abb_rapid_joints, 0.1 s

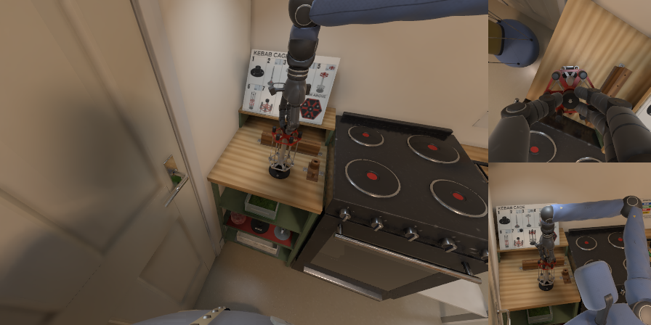R joints 118 25 -108 104 -79 22 154, 738 -67 254, 0 -1 -100, 98 21 -1, 19, tips 0 -23 176, 15 17 178, -15 21 178. Torso joints 657. Base. Camera 137 8 655, 69 10 -71, 15 -99 0
MoveAbsJ [117.6,25.4,-108.2,104.2,-78.9,22.4,154.5], vmax, fine, tool0;
g_MoveTo 19.3;
Set_thumb [0.0,-23.0,176.2];
Set_index [15.2,17.1,177.9];
Set_middle [-15.2,20.6,178.3];
Set_torso [657.1];
Set_base [0.0,0.0,0.0];

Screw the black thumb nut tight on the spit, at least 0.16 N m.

MoveAbsJ [116.8,25.7,-107.3,104.1,-79.6,21.9,165.4], vmax, fine, tool0;
g_MoveTo 23.1;
Set_thumb [0.0,-25.5,176.2];
Set_index [15.2,19.7,177.8];
Set_middle [-15.2,23.2,178.2];
Set_torso [658.1];
Set_base [-0.1,0.0,0.0];
